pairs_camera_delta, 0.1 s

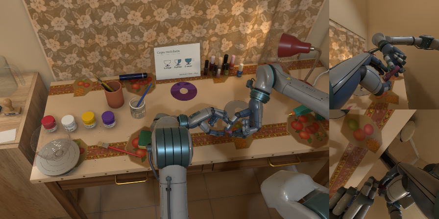R 227 74 941, -87 50 5, 50 85 16, 8, tips 14 34 122, 23 58 122, 6 56 123, -8 29 64, -17 31 57. L 214 64 974, 86 48 19, -51 85 16, 26, tips 15 -27 122, 24 -68 123, 6 -68 123, -8 -31 78, -18 -33 70. Camera 1654, -2 -65 -76

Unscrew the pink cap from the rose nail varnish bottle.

R: position x=+0 y=+0 z=+0 grip=-8 thumb thumb_x=-1 thumb_y=+21 thumb_z=-9 index index_x=-1 index_y=-8 index_z=-3 middle middle_x=-1 middle_y=-11 middle_z=-5 ring ring_x=-1 ring_y=+0 ring_z=-1 little little_x=+1 little_y=+0 little_z=+1 | L: grip=-1 thumb thumb_x=+0 thumb_y=+0 thumb_z=+0 index index_x=+0 index_y=+1 index_z=+0 middle middle_x=+0 middle_y=-1 middle_z=+0 ring ring_x=+0 ring_y=+0 ring_z=+0 little little_x=+0 little_y=+0 little_z=+0
